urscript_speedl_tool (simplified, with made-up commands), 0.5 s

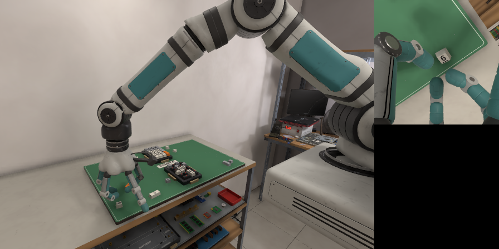R -184 369 498, 0 100 1, -85 1 -53, 22, tips 0 -19 133, 112 -36 130, 11 15 133, -11 15 133, -113 -36 129. Base. Camera 415, 1 27 96, 100 -4 0

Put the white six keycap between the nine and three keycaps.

speedl(in_tool([0.005, 0.014, 0.000, 0.00, 0.01, 0.11]), a=5)
rq_move(219)
set_thumb([0.000, 0.000, 0.000])
set_index([0.000, 0.000, 0.000])
set_middle([0.000, 0.000, 0.000])
set_ring([0.000, 0.000, 0.000])
set_little([0.000, 0.000, 0.000])
set_base([0.000, 0.000, 0.000])
